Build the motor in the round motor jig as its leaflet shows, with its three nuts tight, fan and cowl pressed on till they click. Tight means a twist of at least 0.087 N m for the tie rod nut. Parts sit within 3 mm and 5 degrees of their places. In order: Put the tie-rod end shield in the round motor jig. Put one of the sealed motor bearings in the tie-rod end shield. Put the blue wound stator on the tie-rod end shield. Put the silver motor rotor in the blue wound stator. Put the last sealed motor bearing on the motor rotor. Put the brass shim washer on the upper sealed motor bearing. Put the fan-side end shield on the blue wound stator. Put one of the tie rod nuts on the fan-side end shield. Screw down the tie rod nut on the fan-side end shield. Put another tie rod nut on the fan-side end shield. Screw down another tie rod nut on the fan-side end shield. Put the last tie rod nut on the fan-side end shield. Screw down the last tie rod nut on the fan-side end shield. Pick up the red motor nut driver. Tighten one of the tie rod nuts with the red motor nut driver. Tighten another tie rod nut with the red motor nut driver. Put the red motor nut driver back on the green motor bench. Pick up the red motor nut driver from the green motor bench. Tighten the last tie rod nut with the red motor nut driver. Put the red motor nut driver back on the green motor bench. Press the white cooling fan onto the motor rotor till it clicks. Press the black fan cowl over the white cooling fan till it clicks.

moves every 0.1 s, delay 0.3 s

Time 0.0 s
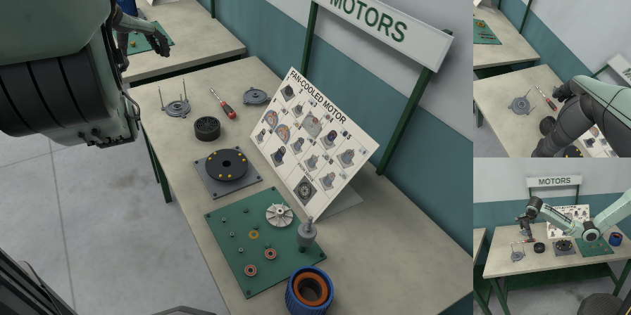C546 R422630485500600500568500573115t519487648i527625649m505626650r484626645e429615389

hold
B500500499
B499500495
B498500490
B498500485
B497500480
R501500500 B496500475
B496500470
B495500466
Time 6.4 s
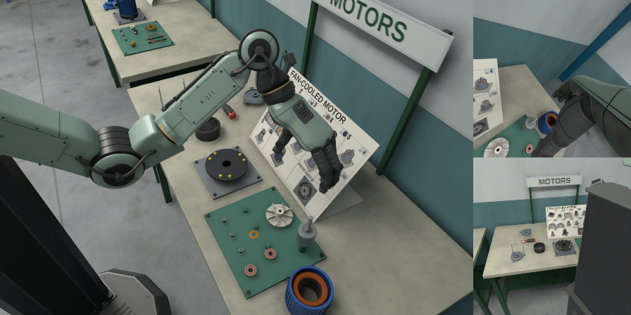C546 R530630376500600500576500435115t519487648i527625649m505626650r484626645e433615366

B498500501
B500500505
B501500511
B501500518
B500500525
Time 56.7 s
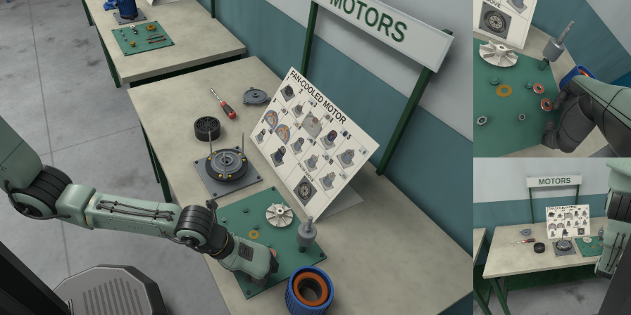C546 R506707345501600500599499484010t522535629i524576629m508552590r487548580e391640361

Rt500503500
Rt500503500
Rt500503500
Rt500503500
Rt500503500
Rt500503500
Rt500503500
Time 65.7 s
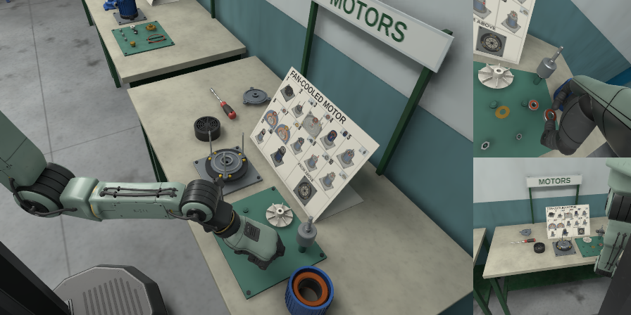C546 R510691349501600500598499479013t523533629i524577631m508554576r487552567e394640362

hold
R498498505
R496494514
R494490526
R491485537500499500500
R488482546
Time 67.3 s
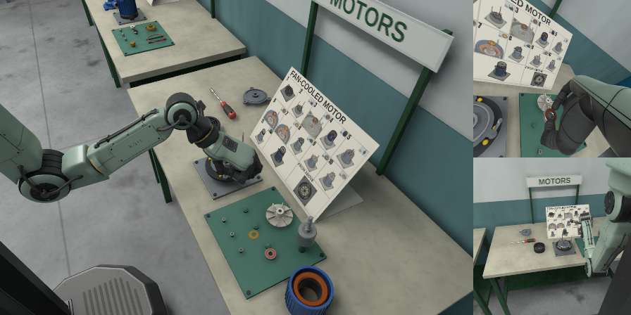C546 R496670404501600500598499481013t523533629i524577631m508554576r487552567e389640375

R489511547
R492522534501499500500
R496529517
R498531504
R499526500
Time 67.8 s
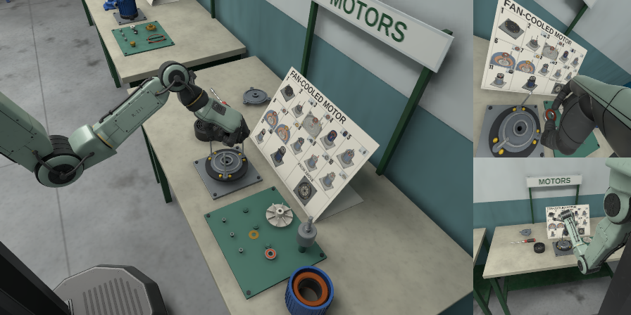C546 R489670432502600500599499483013t523533629i524577631m508554576r487552567e391639384

R500516500
R500507500
hold
hold
hold
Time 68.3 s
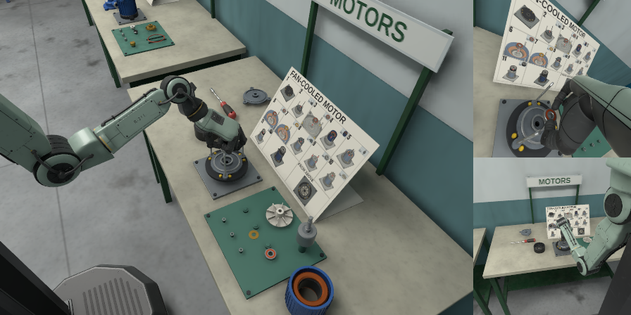C546 R488682435502600501599499484013t523533629i524577631m508554576r487552567e389639383

R500506499
R500513499501500500500
R500517499
R500517500501500499500
R500516500
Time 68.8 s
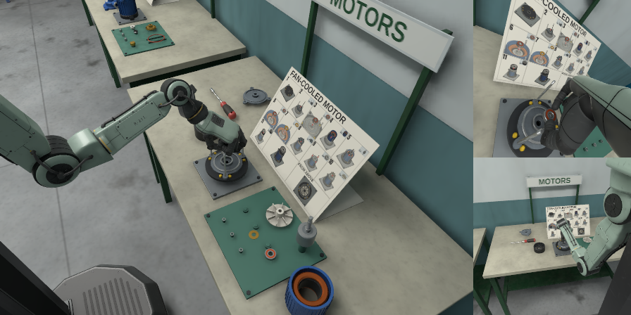C546 R488686434502600502599499484013t523533629i524577631m508554576r487552567e389639382

R500513500
R500507499
hold
R500500500
hold
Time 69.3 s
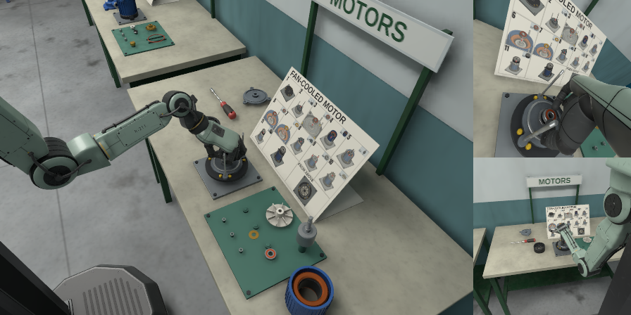C546 R488693434502600502599498484013t523533629i524577631m508554576r487552567e388640381

hold
R500501500
R500502500
R500502500
R500502500
R500502501
R500502500
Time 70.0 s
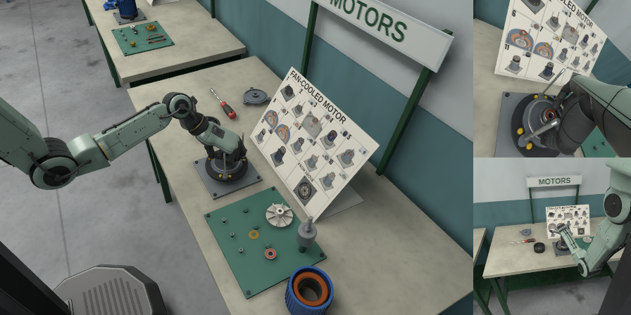C546 R488694434502600502599498484013t523533629i524577631m508554576r487552567e388640381

hold
hold
R500500500t499507497
hold
hold
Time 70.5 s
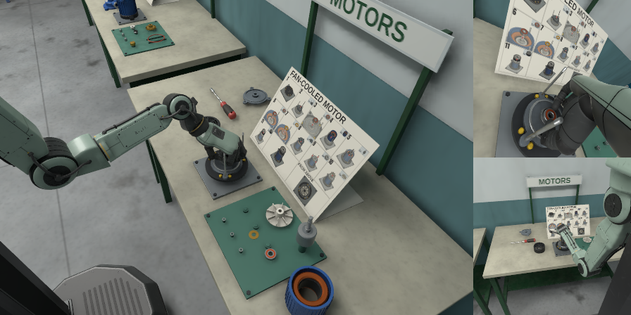C546 R488695434502600502599498484013t523533629i524577631m508554576r487552567e388640381

R500501500
hold
hold
hold
Rt500504498i501495498
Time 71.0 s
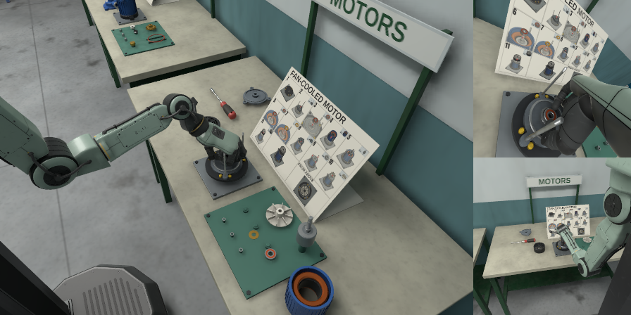C546 R488695435502600502599498484013t522533629i524577631m508554576r487552567e388640381

Rt501500500i500499500
Rt500499500i500501500
hold
R500500500t500498500i500502500m500500501r500500501
Rt500497500i499505500m500499506r500498505
Rt500498500m500500507r500498506
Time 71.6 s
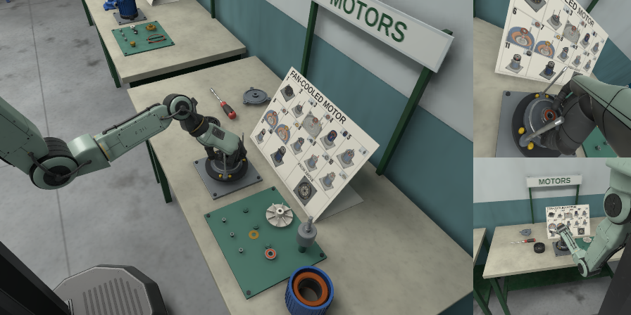C546 R488695434502600502599498484014t522532629i524578631m508554576r487552567e388640381

Rt500499499m500500507r500499506
Rm500500506r500499506
Rm500499505r500499506
R500496500m500499505r500498505
R500489500
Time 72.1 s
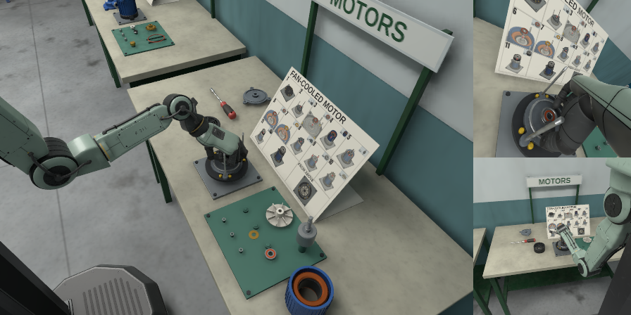C546 R488695434502600502599498484019t522530629i523582631m508554585r487550575e388640381

R500481500
R500474500
R500467500
R500460500499500501500
R500457500498500502500
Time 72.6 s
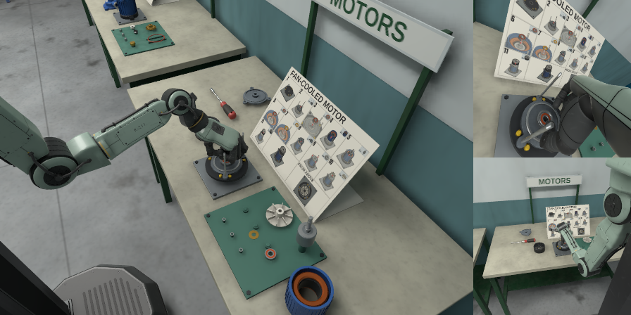C546 R488687434503600502599498484018t522530628i523582631m508553590r487548579e388640382

R501457500
R501462501499500502500
R500471500
R500481500499500501500
hold
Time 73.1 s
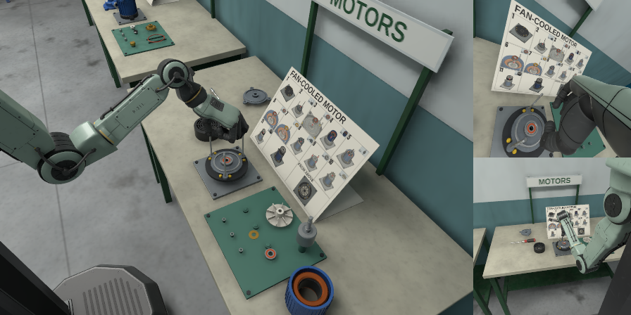C546 R488665434501600501599499484018t522530628i523582631m508553590r487548579e393638385

hold
hold
hold
Rt500500502i500501502m500500501
Rt500493510i500510511m499501513
Rt501479519i501526519m498516540
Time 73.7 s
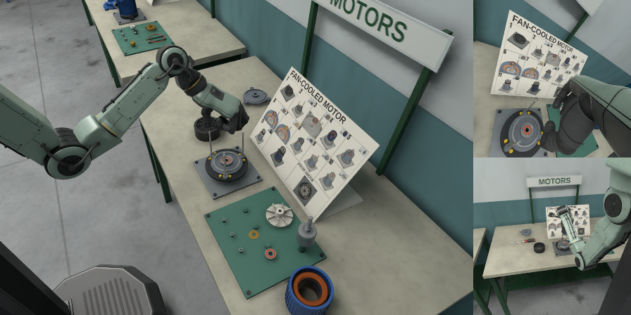C546 R488661434500600500599500484018t522530628i523583631m508553590r487548579e395637387

Rt501465517i503536515m499543554
Rt498466509i507530506m501568544
Rt497477501i507515500m502550521
Rt497490499i505505499m501529503
Rm501513499
hold
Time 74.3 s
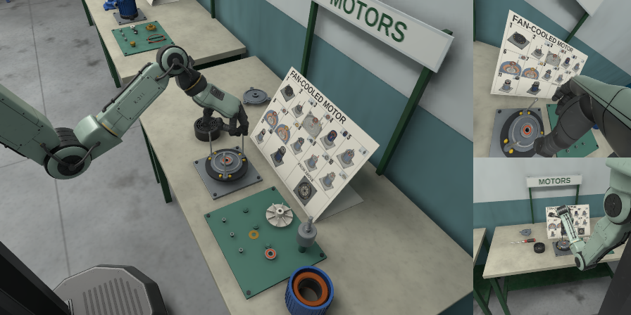C546 R488661434500600500599500484102t522493649i527623650m507605650r487548579e395637387

Rm500505500
R502500496500500499500t500508501i500495501m500494500
R505500487500499498500t500511501i500491501m500489500
R508500475499497496500t500513501i500489500m500488500
R512501462499495494500t499511500i500490499m500489500
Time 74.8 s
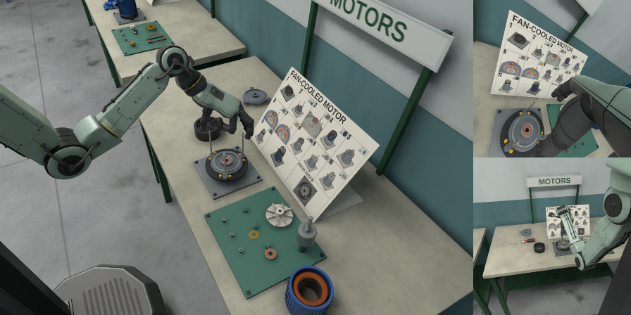C546 R488660434500600500599500484115t520488647i531625649m508626650r487548579e394637386

R516502453500493493500t499511500i500490500m500490500
R518503447500493492500t499511500i500490500m500489500
R518504445499493491500t500512500i500489500m500489500
R518505445500493491500t500511500i500489500m500489500
R519505444501493491500t500510500i500489500m500489500
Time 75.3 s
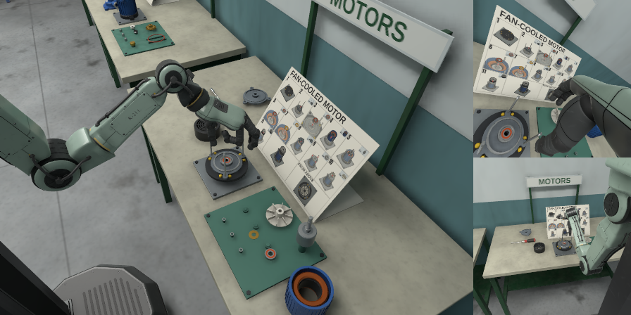C546 R495661416510600500599490493082t519506649i531608650m508608650r487548579e388640376

R519505444501493490500t501500500i500499500m500499500
R519505444500493490500t501504500i500497500m500498500r500500498
R519506444500493491500t500499500i500498500m500498500r500500501
R519506444500494491500t500503500i500495500m500495500r500500501
R519506444501494490500t500504500i500498500m500498500r500500501
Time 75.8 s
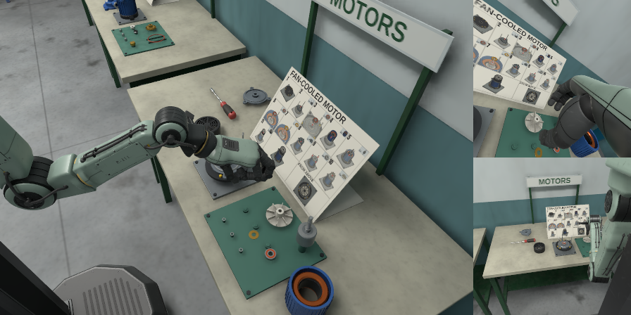C546 R507663385526596504596474507058t520518649i531595650m508595650r487548579e382642366

R519506444501493491500t500501500
R519507444500493491500t500501500i500499500m500499500
R519508445501493491500m500499500
R519511446502493491500
R518511449502494492500
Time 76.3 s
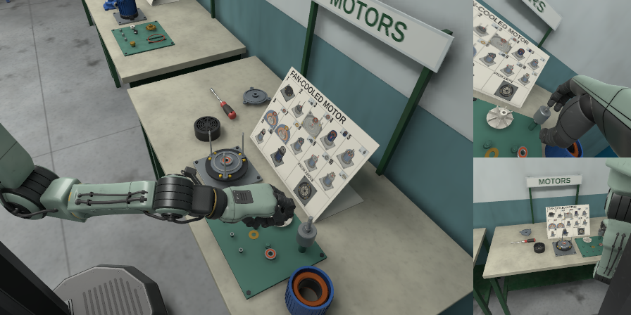C546 R518666355541591510589458519051t520522649i531592650m508592650r487548580e388641359

R515510455501495493500
R513508461501495494500
R510507471501496496500
R507504480500498497500
R503502491500499499500
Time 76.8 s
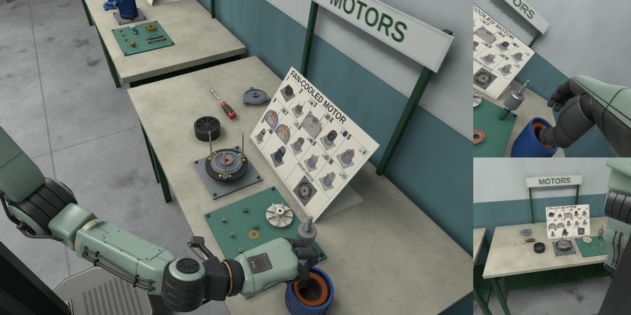C546 R528672327552583519578444527050t520522649i531591650m508591650r487548580e403634344

R501500498500500500500
hold
hold
R498511504
R497524507
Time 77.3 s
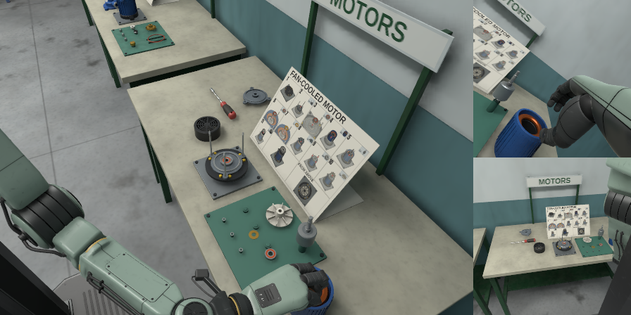C546 R531673320555581522575441529050t520522649i531591650m508591650r487548580e407631340

R497534508
R498537507
R498533504
R499526502
R500521500
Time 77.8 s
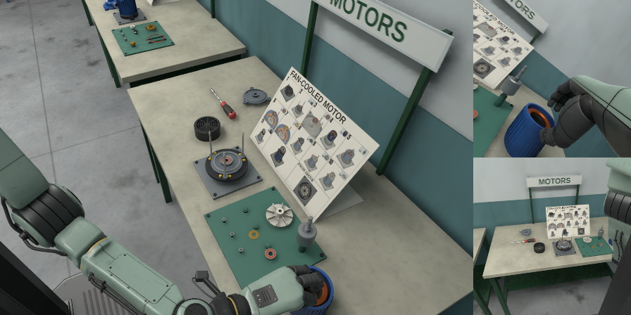C546 R530685323555581521575441529050t520522649i531591650m508591650r487548580e408631340

R500516500
R499509500
R500503500
hold
Rt500501500i500498500m500499500
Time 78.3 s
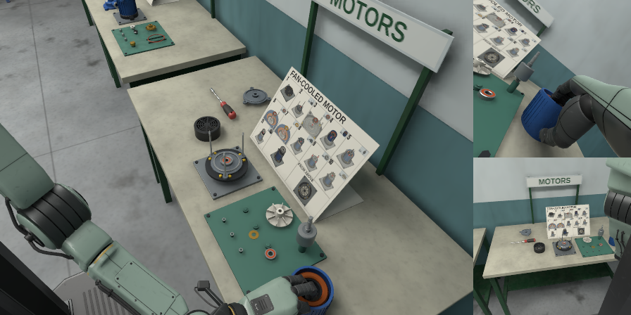C546 R530697324555581521575441529050t520522649i531591650m508591650r487548580e413628337

Rt500505500i500495500m500495500
hold
Rt500505500i500495500m500499500
Rt500504500i500495500m500502500
Rt500504500i501500500m500502500
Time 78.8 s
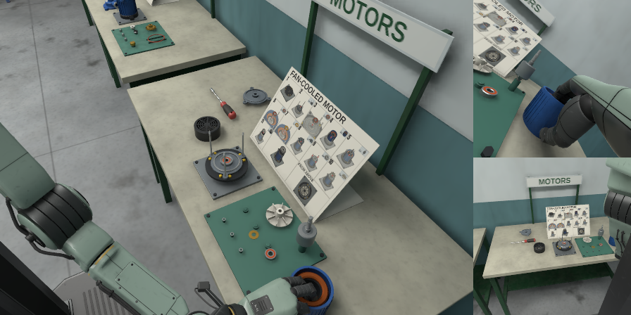C546 R530697324555581521575441529043t520525649i531587650m508588650r487548580e413628337

Rt500504500i500501500
Rt499504500
Rt499504500
Rt500506498i500495499m500496499
Rt502517495i499489498m499490497r500500497
Rt503527491i499484496m499486496r500500496
hold
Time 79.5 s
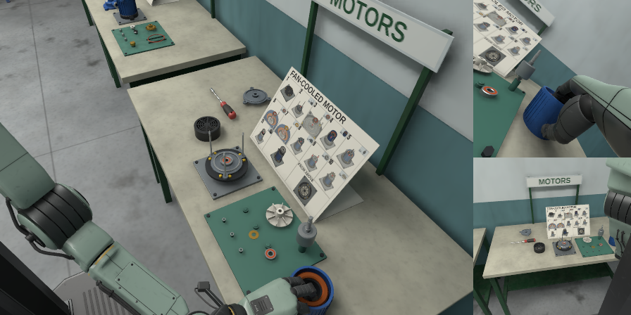C546 R530697324555581521576441529037t519531649i531586650m508589650r487548580e413628337

Rr500500496
Rm499489497
R500498500r500500497
R500496500r500501497
R500495500
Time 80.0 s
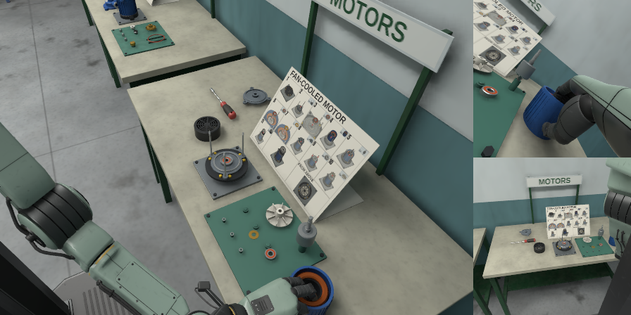C546 R530697324554581521576442529031t520534648i530583649m508586649r487548574e413628337

R500494500t503527491i499486497m499488496r500501497
R499493500t504531489i499484496m499487495r500501497
R499492500t504535487i498483496m499485495
R499491500t505537485i498482494m499485494r500501498
R499490500r500502499
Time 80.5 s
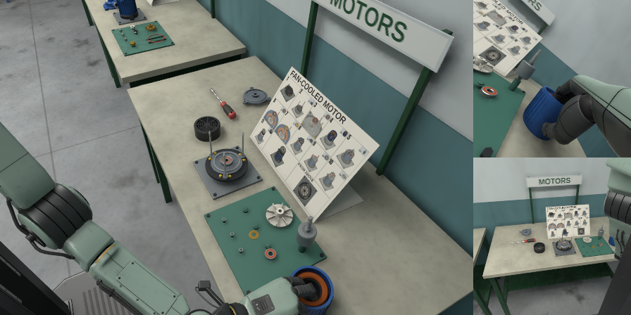C546 R530697324553582521577443529030t519534648i530582650m508584649r487550570e412628338

R499490499i499484495
R499489499
R498488499
R497487500
R496481500501500496500
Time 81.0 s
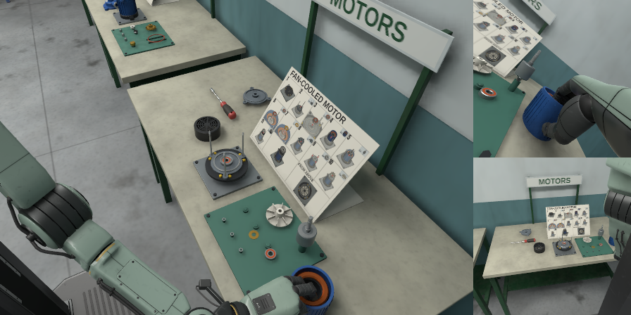C546 R530696324553582521577443530029t519534648i529580649m509583649r487552568e411629338

R496479499
R497479499
R497480500
R498485500
hold
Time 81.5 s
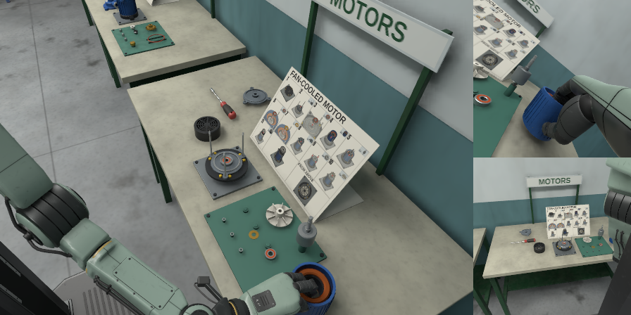C546 R530690324554582521576443530029t520534648i529581650m509583649r487552568e408631340

hold
hold
R497492500502500496500
hold
R496490501
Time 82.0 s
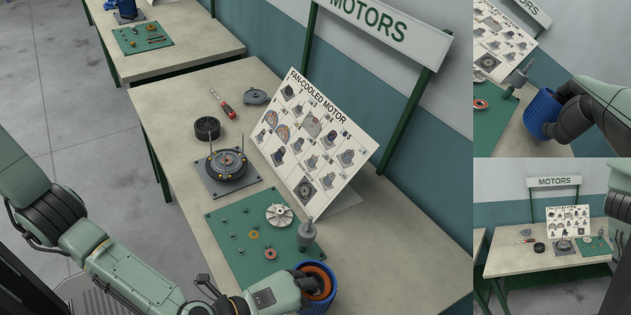C546 R530688324554582521576443530029t520534648i529581650m509583649r487552568e408631340

R496486503
R495480506
R493475508
R492473510
R493472510
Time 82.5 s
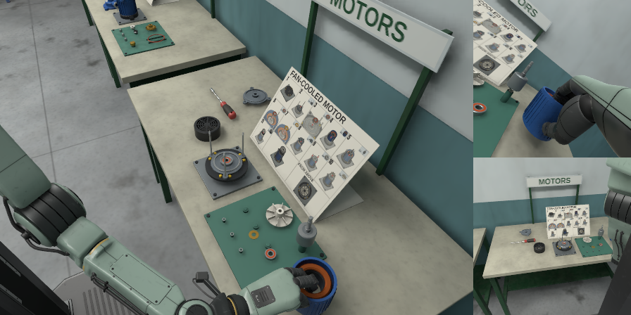C546 R530684325554581521576442529029t519534648i529581650m509583649r487552568e405633342

R494472509
R494472508
R494471508
R493471509
R493472509
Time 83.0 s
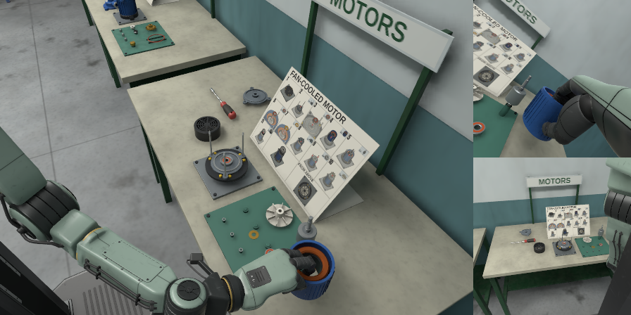C546 R527673330554581521576442529029t520534648i529581650m509583649r487552568e400636346

R493472509
R494472509500500497500
R493473509
R493473510
R492472512
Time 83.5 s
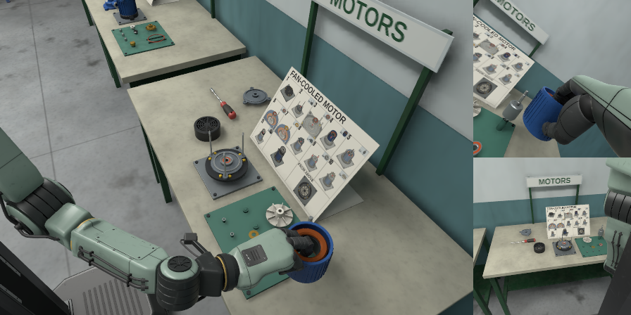C546 R525662335554581521576442529029t520534648i529580649m509583649r487552568e396638350

R489476516
R487481522
R485486526
R484489529
R483492529501500497500
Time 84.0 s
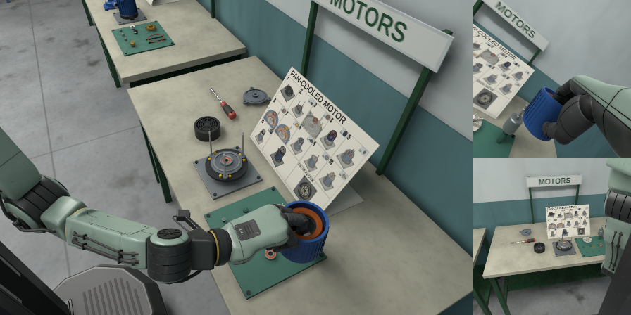C546 R521652343554582520576442529029t520534648i529581650m509583649r487552568e391640353

R483493529
R483493529
R484493530501500497500
R484494529
R483495529501500497500
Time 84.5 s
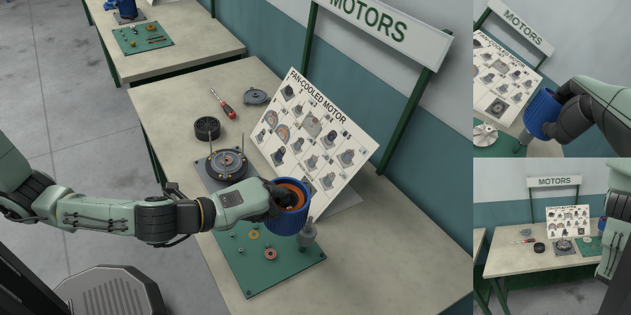C546 R513651359554582520576442529029t520534648i529580650m509583649r487552568e381642360

R483494529
R483494529501500497500
R483494529
R484495529501500497500
R484494529
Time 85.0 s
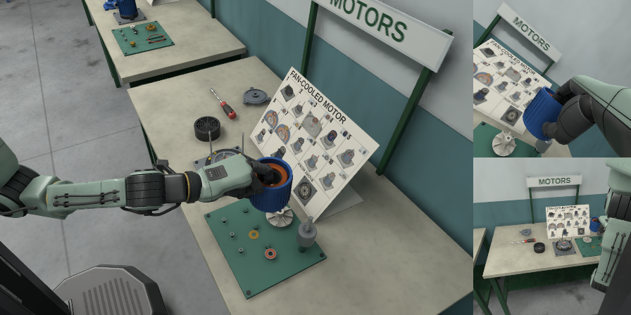C546 R505652376555582519576442529029t520534648i529581650m509583649r487552568e370643365

R483494529
R483494529501500497500
R483494529
R484495529
R484495529
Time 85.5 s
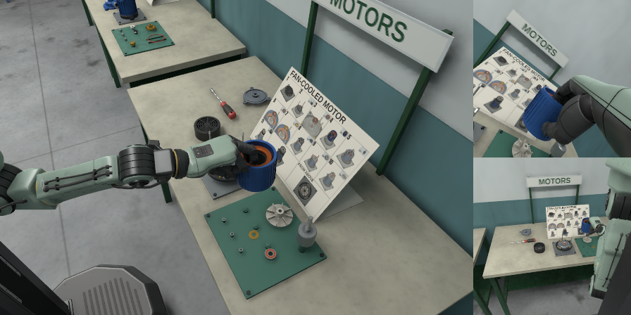C546 R497653392555582518576442529029t520534648i529581650m509583649r487552568e361643365

R484494529
R483494529501500497500
R483494529
R484494529
R484495529
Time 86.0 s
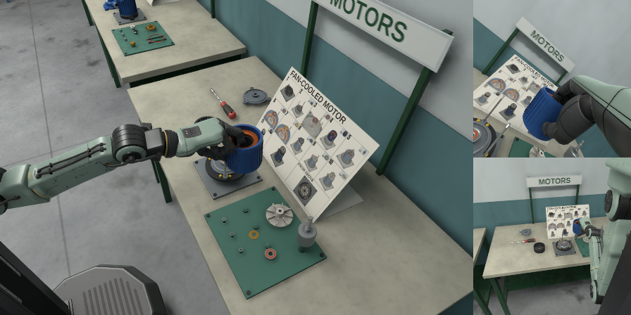C546 R490653408555582518577442529029t520534648i529581650m509583649r487552568e355643362

R484495529
R484495528
R485495526501500497500
R487495521
R490494515
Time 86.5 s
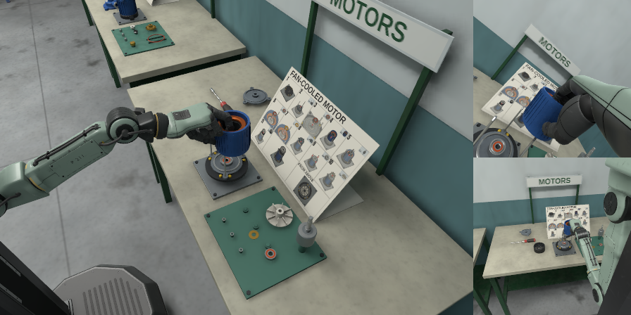C546 R482654425555582518576442529029t520534648i529581650m509583649r487552568e356643359

R493494508
hold
hold
hold
hold
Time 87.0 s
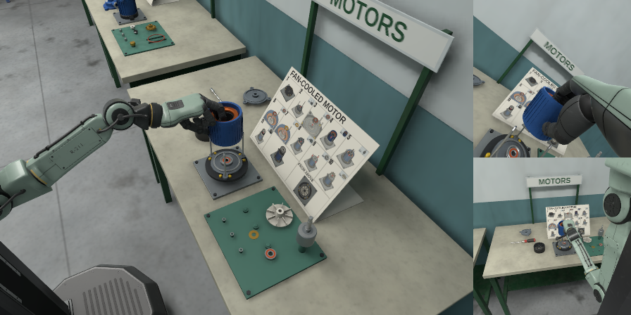C546 R478654432555581517576442529029t520534648i529580650m509583649r487552568e357643358

hold
hold
R497492498
hold
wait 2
R498499499
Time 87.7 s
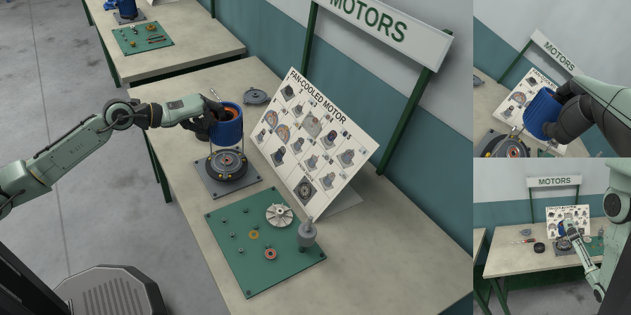C546 R478654432555581517576442529029t520534648i529581650m509583649r487552568e357643358

R498506499502500498500
R498511498503500498500
R498513498
R498514498
R497515498
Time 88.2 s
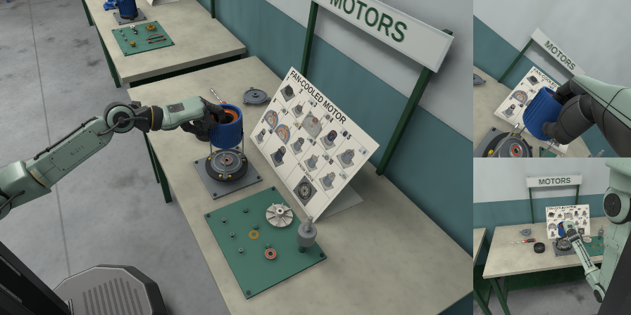C546 R478659432555582519577442528029t520534648i529581650m509583649r487552568e356643358

R497514498
R498514499
R498515499
R498515499
R498514499
